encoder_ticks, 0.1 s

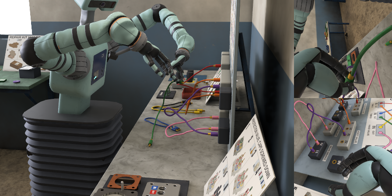R joints 104 116 -80 98 150 -68 -62, 479 -460 386, 58 -20 -79, 33 94 0, 27, tips 13 20 104, 18 59 105, 3 59 105. L joints 125 53 -117 102 -1 42 25, 474 -17 253, 38 -53 -76, 74 67 -9, 8, tips 12 -28 104, 17 -49 106, 3 -48 105. Torso joints 213. Base. Camera 673 -1674 659, -19 94 -28, 98 20 -2
3236,3372,1137,3166,3760,1272,1340,27,13,20,104,18,59,105,3,59,105,3472,2652,721,3205,2032,2524,2333,8,12,-28,104,17,-49,106,3,-48,105,213,0,0,2048

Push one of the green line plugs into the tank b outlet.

3236,3371,1137,3165,3760,1272,1339,27,12,20,104,17,58,106,3,58,105,3493,2691,675,3218,2065,2423,2409,0,15,-46,98,17,-36,100,4,-44,103,213,0,0,2048
